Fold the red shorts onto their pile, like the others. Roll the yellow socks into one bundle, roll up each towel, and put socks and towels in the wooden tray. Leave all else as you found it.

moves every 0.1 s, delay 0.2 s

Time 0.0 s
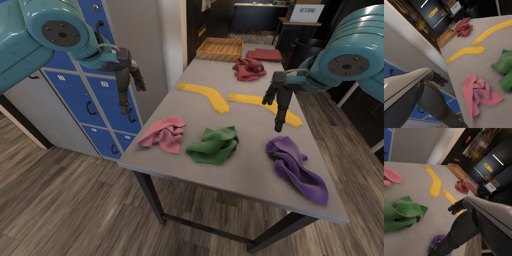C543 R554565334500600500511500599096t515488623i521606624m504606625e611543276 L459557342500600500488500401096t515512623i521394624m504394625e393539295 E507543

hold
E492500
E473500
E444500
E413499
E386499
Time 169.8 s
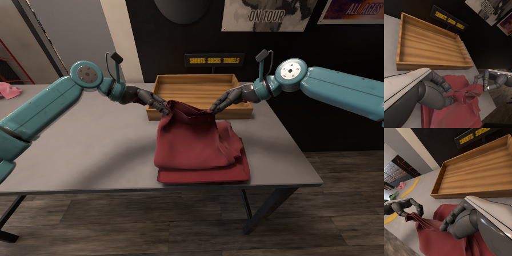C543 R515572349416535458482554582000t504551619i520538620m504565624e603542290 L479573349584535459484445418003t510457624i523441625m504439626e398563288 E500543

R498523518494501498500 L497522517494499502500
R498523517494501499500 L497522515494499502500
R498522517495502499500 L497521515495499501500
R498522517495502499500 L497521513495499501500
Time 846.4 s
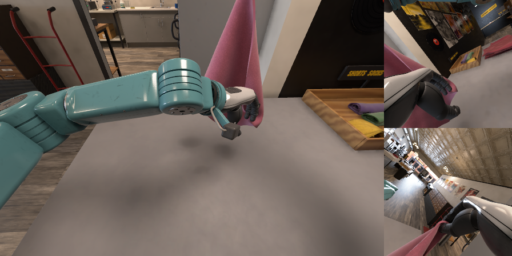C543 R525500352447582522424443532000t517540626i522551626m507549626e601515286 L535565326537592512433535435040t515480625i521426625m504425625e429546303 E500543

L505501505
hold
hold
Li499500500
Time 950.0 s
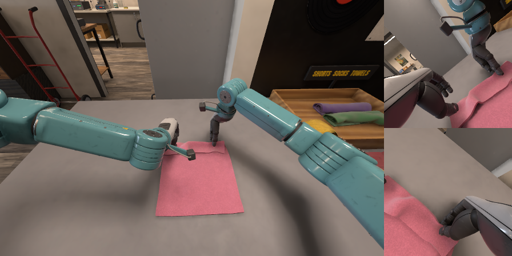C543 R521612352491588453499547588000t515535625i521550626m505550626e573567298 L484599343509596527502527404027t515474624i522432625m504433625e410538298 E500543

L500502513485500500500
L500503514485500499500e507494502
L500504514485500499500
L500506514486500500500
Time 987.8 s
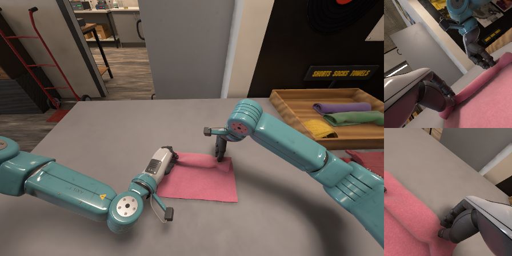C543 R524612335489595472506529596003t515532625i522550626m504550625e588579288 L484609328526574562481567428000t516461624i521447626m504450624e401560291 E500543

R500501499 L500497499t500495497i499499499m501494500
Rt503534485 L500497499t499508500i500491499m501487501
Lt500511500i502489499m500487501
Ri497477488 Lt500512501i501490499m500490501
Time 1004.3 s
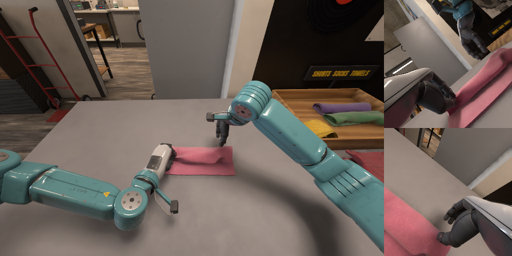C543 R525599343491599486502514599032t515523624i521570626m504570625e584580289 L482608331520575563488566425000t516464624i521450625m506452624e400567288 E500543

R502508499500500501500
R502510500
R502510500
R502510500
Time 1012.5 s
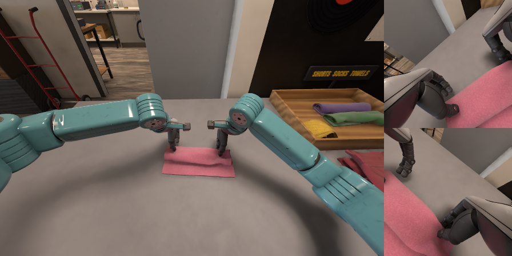C543 R526612342489595471502529596005t517528625i521548625m502549625e584583287 L483608345509599486495486401032t515477624i521430626m504430625e410554297 E500543

L499508500502500500500
L499506500
hold
Lt499498500
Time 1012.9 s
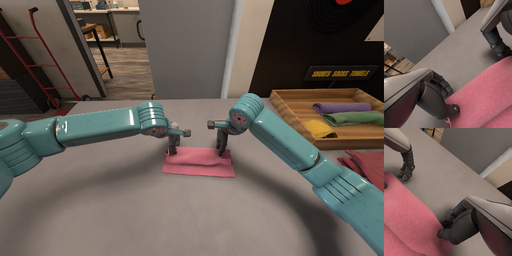C543 R526612342489595471502529596005t517529625i521548625m502549625e584583288 L484612345509599489495490401033t516478624i521430626m504430625e410557297 E500543

hold
Lt499496500i500504500m500503500
L499505500498500501500t499494500i500506500m500505500
L499505500495500501500i500506500m500505500
L499505500494500501500t499500500i500506500m500505500
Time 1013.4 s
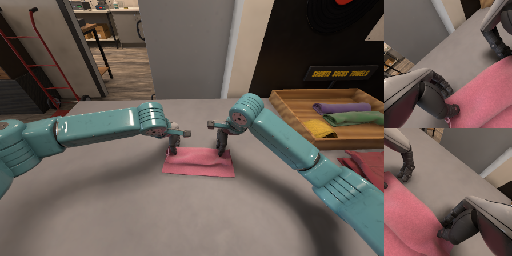C543 R526612342489595471502529596005t517529625i521548625m502549625e584583288 L484612345509599488495489401031t516477625i521432626m504431625e410557297 E500543

L499505500494500501500i500506500m500505500
L499504500494500501500i500506500m500505500
L500504499494500500500i500507500m500505500
L500504499494500500500i500507500m500505500
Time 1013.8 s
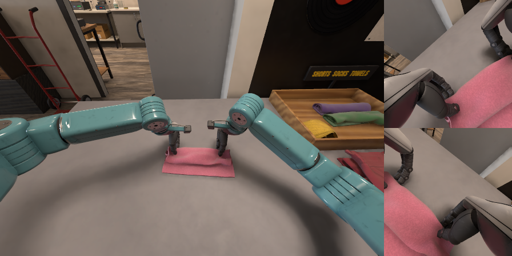C543 R526612342489595471502529596005t517529625i521548625m502549625e584583288 L483612344508597479495479402022t516476624i521440626m504438625e412556298 E500543

L499503499494500501500i500507500m500505500
L499503499496500501500i500508499m500505500
Li500508498m500506500
Lm500506500
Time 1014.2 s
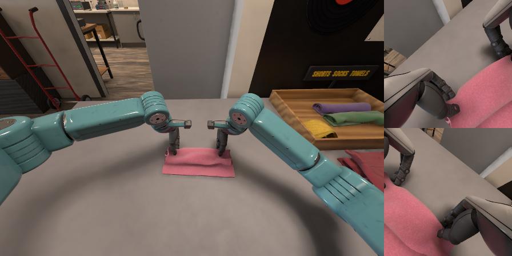C543 R526612342489595471502529596005t517529625i521548625m502549625e583583287 L483612344508595471495471404017t516478625i521447626m504444626e414556299 E500543

Lm500506500
Lm500506500
Lt500483497i498510496m500504497
Lt502470492i497517492m501507495
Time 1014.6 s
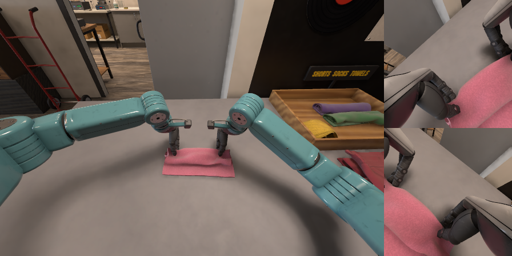C543 R526612342489595471502529596005t517529625i521548625m502549625e583583287 L483612344508595471495471404014t516479625i522451625m504450626e414556299 E500543

Lt503461486i497522488m501510493
Lt503467487m501509495
R501500500501501499500 L499500500501500500500
R501497500504501499500 L499497500504501500500
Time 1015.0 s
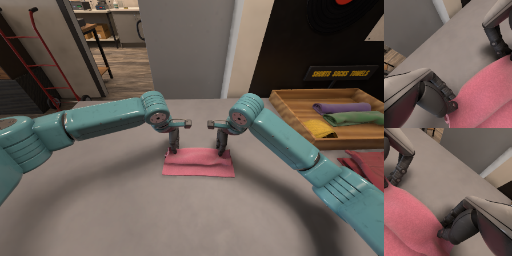C543 R526612342489595471502529596005t517529625i521548625m502549625e583583288 L484612344508595471495471404000t516470624i521455624m505455623e414556299 E500543

R501492500508500499500 L499492500507501500500t503469487m501508496e493493499
R501487500511500499500m503488493 L499487500511501499500t503468487
R501485501513499499500 L499485501514501499500
R501486502515499500500 L500486501515501499500t503469487
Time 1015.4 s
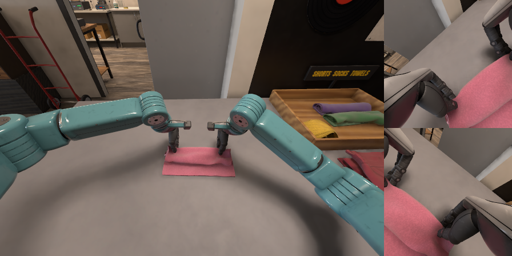C543 R526610342490597479503521598005t517530625i522549625m502550626e585583287 L483610344508597478494478403000t516469624i521454624m505455623e412554298 E500543

R501488502515498500500 L500488502515501499500
R500489503515498500500t502536485 L500489502514501499500
R500490504515497500500 L499491502514501499500
R501492504515497500500 L500492503515502499500m499509495
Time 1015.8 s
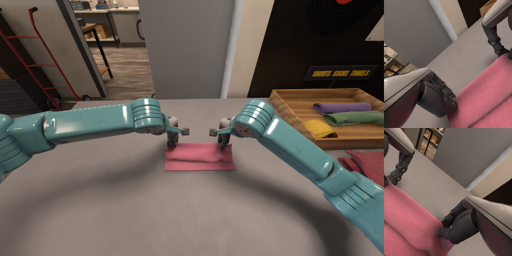C543 R526603344491600503500497600004t517530625i522549625m508549625e590584284 L483603345510599502493503400000t516469624i521454624m506455624e407553296 E500543

R501494504515497501500m497488494 L500493504515502499500
R500494506515497501500 L500494505515502499500
R500494507515497501500e510502492 L500495506515501499500e495504496
R501494507515497501500 L499495506515501498500
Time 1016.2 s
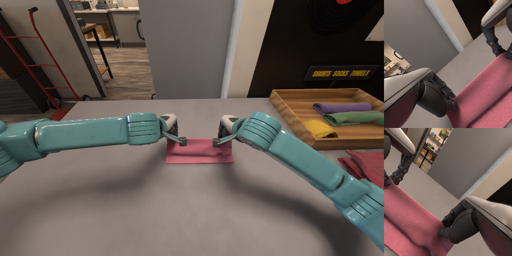C543 R526600346490597522496477597004t517531625i522550626m506550626e593585281 L483600347511597521490523403000t516468623i521454624m505455624e404555294 E500543

R501496506514497501500 L499495505515501498500
R501498504515497501500 L500498503514502498500
R500500502515497502500m502487492 L500500501514502498500
R501501499515497502500 L499501499515502498500
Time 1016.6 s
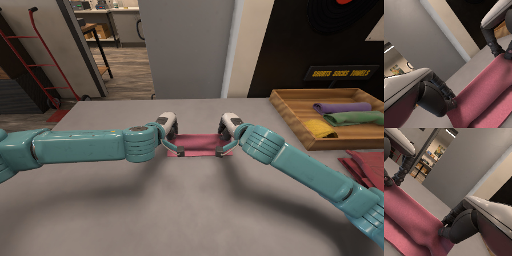C543 R526597350487590542492457590003t517532625i522550626m503549627e597587276 L483598350514590542489544411000t516468623i521453624m505455624e402558293 E500543

R501502497515498502500i496475487 L499502497515501498500
R500502496515498502500 L499502496515501498500e497513493
R500502496513498502500t502534485 L500502496513502498500
R501502496510498501500 L500502496510502499500
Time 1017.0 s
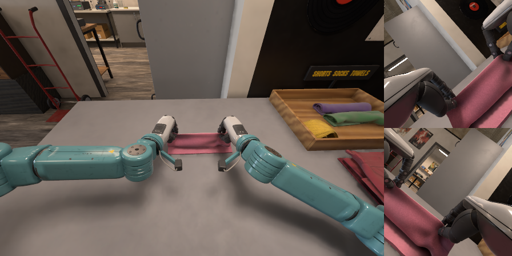C543 R526597350483578560491438578003t517533624i522551626m504550627e600591269 L483598350518578560489562422000t516468623i521453625m505455624e400564289 E500543

R501502497506498501500 L499502497506501499500
R500501498503499500500
L500500500501500500500
hold
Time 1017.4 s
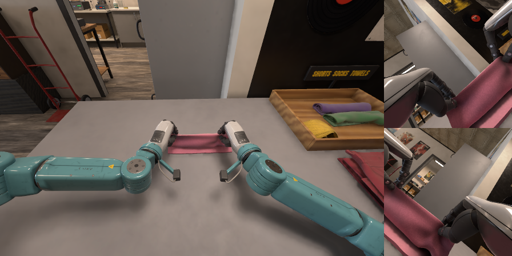C543 R526598349480570569490428569003t517533624i522551626m504550627e602594263 L483598349521569569489572431000t516467623i521453625m505454624e399568287 E500543

hold
R500496502e501496505 L500496501499499500500
R500490503499500500500 L500490503498499500500
R500482506497501500500 L501482506497499500500
R500475509495501500500 L501475509496499501500e501481508
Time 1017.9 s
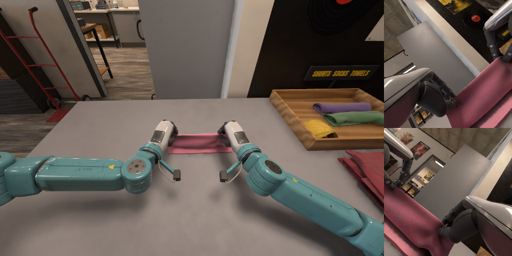C543 R526597349480569569489428569003t517533624i522551626m504550627e602594263 L483597349520569569489572431000t516467623i521453625m505454624e399568287 E500543

R500471510495501500500 L500471510495499501500e501477509
R500470511495501499500 L500471511494499501500e502477508
R499471512495501499500 L500471512494499501500e503477507
R500471512495501499500 L501470512495499500500e503477507
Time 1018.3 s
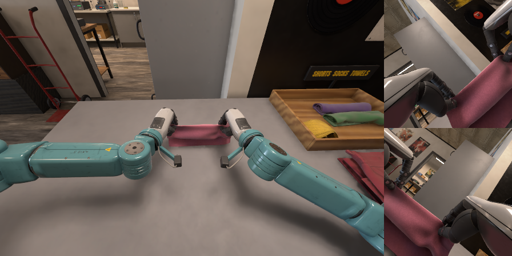C543 R526586352481574564490433574003t517533624i522551626m504550627e601587273 L483586353519574564490567426000t516467623i521453625m505454624e400559291 E500543

R501471512494501499500 L501471512494499500500
R500471513494501500500 L501471513494499501500
R500471513494501500500 L500471513494499501500
R500471513493501499500 L500471512493499501500
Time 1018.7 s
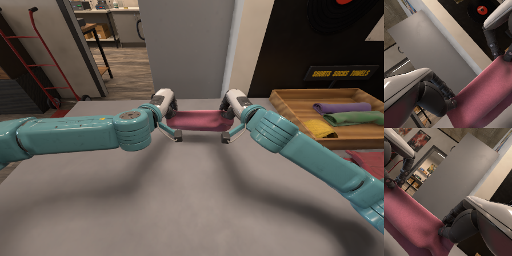C543 R526575357483579559490439579003t517532624i522551626m504550627e599581280 L484575358517579559490561421000t516467623i521453625m505455624e401551293 E500543

R500474512493501499500 L500475511493499501500e506477504
R500481509495501499500 L501481509495499500500
R500489505497501500500 L500489505497499500500
R500495502 L500495502
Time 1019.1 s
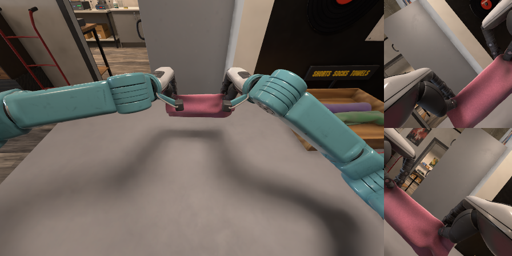C543 R526563362485585551491448585003t517532625i522550626m504550626e594571289 L484564363515585551490552415000t516468623i521453625m505455624e404542295 E500543

hold
hold
hold
hold
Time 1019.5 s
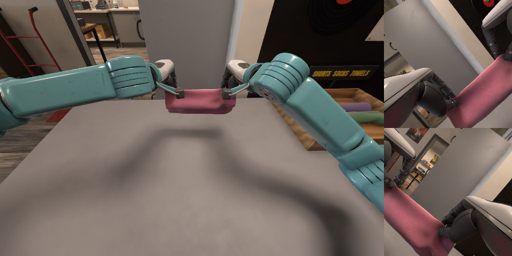C543 R526560364485586549492450586003t517532625i522550626m504549626e593569291 L484561364515586548491550414000t516468623i521453624m505455624e405539296 E500543

hold
hold
hold
hold
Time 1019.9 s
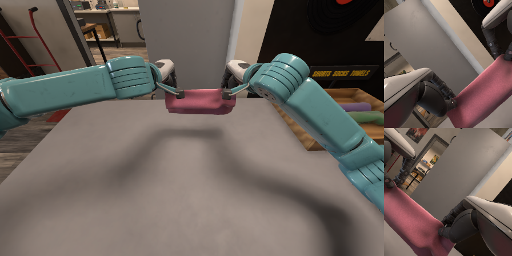C543 R526561364485586549492450586003t517532625i522550626m504549626e593569291 L484561364515586549491550414000t516468623i521453624m505455624e405539296 E500543

B500499500
B500494500
B500488501
B500482501
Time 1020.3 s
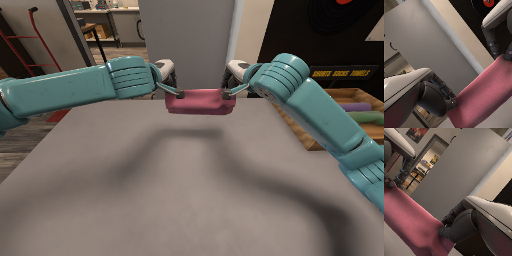C543 R526561364485586549492450586003t517532625i522550626m504549626e593569291 L484561364515586549491550414000t516468623i521453624m505455624e405539296 E500543

B500476501
B501470501
B501464502
B501459502
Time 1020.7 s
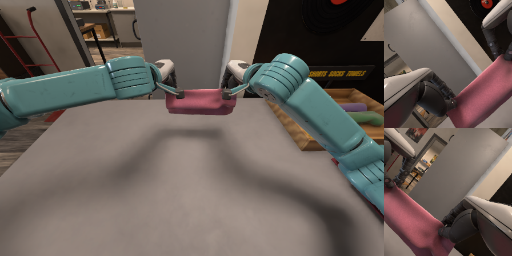C543 R526561364485586549492450586003t517532625i522550626m504549626e595569291 L484561364515586549491550414000t516468623i521453624m505455624e407539296 E500543

B501454502
B500450502
B500446503
B501442503
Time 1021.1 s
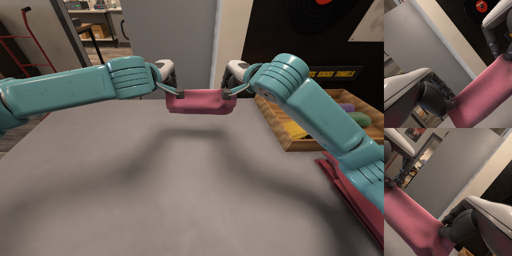C543 R526561364485586549492450586003t517532625i522550626m504549626e596569291 L484561364515586549491550414000t516468623i521453624m505455624e408539296 E500543

B501439503
B501436503
B501433503
B501432503
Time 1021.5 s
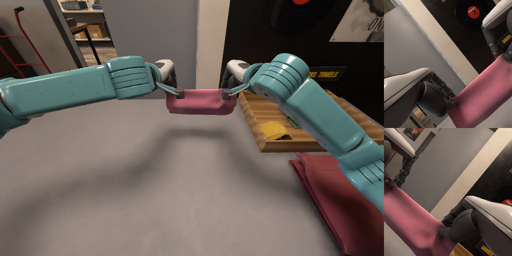C543 R526561363485586549492450586003t517532625i522550626m504549626e596569291 L484561364515586549491550414000t516468623i521453624m505455624e409539296 E500543

B501431503
B502430503
B502429504
B501429504
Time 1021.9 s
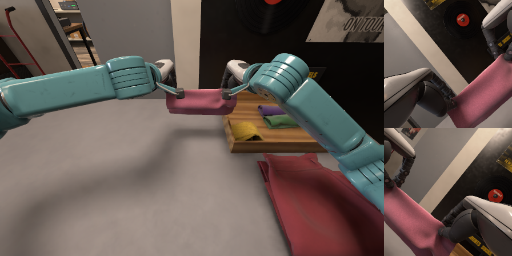C543 R526561364485586549492450586003t517532625i522550626m504549626e597569291 L484561364515586549491550414000t516468623i521453624m505455624e409539296 E500543

B501431503
B501432503
B501434503
B501436503
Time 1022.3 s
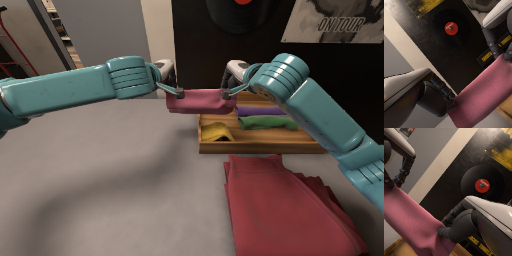C543 R526560364485586549492450586003t517532625i522550626m504549626e596569291 L484561364515586549491550414000t516468623i521453624m505455624e408539296 E500543

B501439503
B501443503
B501447502
B501451502
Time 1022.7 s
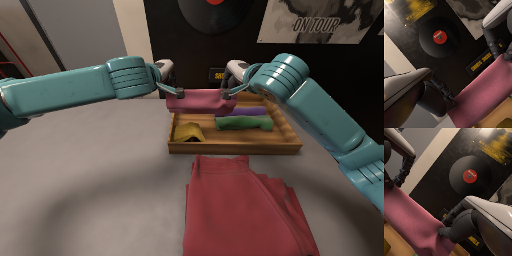C543 R526561364485586549492450586003t517532625i522550626m504549626e592569291 L484561364515586549491550414000t516468623i521453624m505455624e405539296 E500543

B500456502
B500461502
B501466502
B501471502
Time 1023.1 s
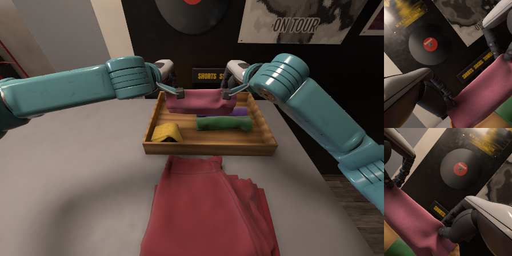C543 R526561364485586549492450586003t517532625i522550626m504549626e592569291 L484561364514586549491550414000t516468623i521453624m505455624e405539296 E500543

B500477501
B500483500
B500489500
hold
